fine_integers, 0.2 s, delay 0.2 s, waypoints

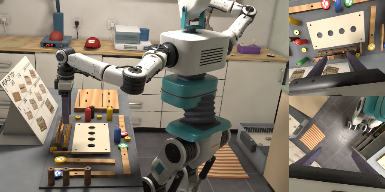R 346 -371 312, 0 0 -100, 0 100 0, 128. L 172 617 107, 0 0 -100, -81 59 0, 82. Base. Camera -969 1278 693, 68 -65 -35, -67 -74 7
34648,-37121,31168,4,-31411,-7,12800,17196,61717,10709,-14253,27994,-42,8192,0,0,0

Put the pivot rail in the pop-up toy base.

34645,-37063,31190,5,-31409,-5,12800,17196,61717,8709,-14099,28042,-15,8279,0,4,-4
